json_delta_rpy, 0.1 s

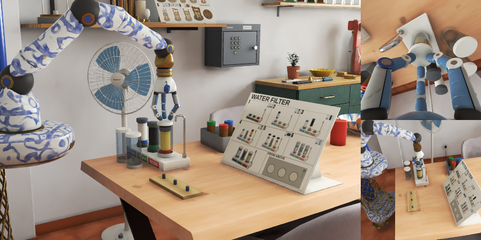R 550 156 193, 0 0 -100, -94 35 0, 24, tips 0 -20 147, 17 10 147, -17 10 147. Base. Camera 671 -1497 519, -4 98 -20, 100 4 0

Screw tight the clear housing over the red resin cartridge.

{"arm": {"position": {"x": 0.4, "y": -0.1, "z": 0.2}, "rotation": {"roll": 0.0, "pitch": 0.0, "yaw": 12.6}}}
